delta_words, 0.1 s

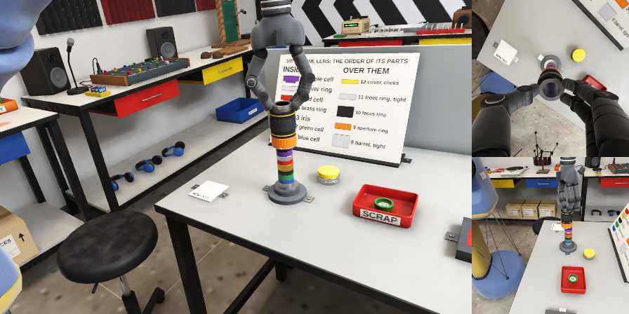R 77 212 720, 0 100 -1, 100 0 -4, 37, tips 0 -30 176, 15 30 178, -15 29 178. Camera 468, -5 43 90, 99 12 0

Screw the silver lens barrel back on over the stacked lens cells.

R right 1 down 2 away 4 close 15t500513496i500488497m500490498
